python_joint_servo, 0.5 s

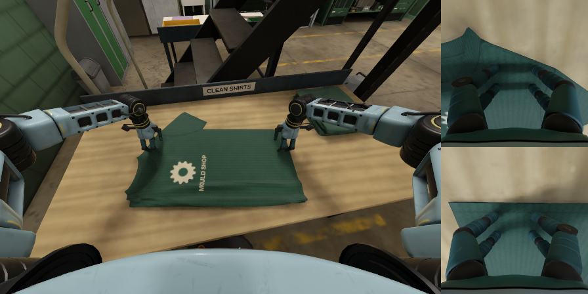R joints 90 45 -113 78 95 -67 -148, 539 -284 20, 0 0 -100, -100 -1 0, 50, tips 18 -33 131, 19 33 131, -19 33 131, -19 -32 131. L joints 89 47 -112 78 -86 67 30, 537 305 19, 0 0 -100, 100 1 0, 50, tips 19 33 131, 19 -33 131, -19 -33 131, -19 33 131. Torso joints 682. Base. Head 0 54. Camera 127 0 572, 58 0 -81, 0 -100 0
right.servo_j([1.568, 0.780, -1.980, 1.363, 1.653, -1.163, -2.582])
right.gripper.move(0.050)
right.move_thumb(0.018, -0.033, 0.131)
right.move_index(0.019, 0.033, 0.131)
right.move_middle(-0.019, 0.033, 0.131)
right.move_ring(-0.019, -0.032, 0.131)
left.servo_j([1.546, 0.829, -1.948, 1.358, -1.504, 1.177, 0.529])
left.gripper.move(0.050)
left.move_thumb(0.019, 0.033, 0.131)
left.move_index(0.019, -0.033, 0.131)
left.move_middle(-0.019, -0.033, 0.131)
left.move_ring(-0.019, 0.033, 0.131)
torso.move(0.682)
base.move(0.000, 0.000, 0.000)
head.move(0.000, 0.949)

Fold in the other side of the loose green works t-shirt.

right.servo_j([1.555, 0.772, -1.980, 1.350, 1.651, -1.154, -2.585])
right.gripper.move(0.051)
right.move_thumb(0.018, -0.034, 0.131)
right.move_index(0.019, 0.034, 0.131)
right.move_ring(-0.019, -0.033, 0.131)
left.servo_j([1.533, 0.823, -1.949, 1.346, -1.505, 1.166, 0.525])
left.move_thumb(0.019, 0.034, 0.131)
head.move(-0.002, 0.948)
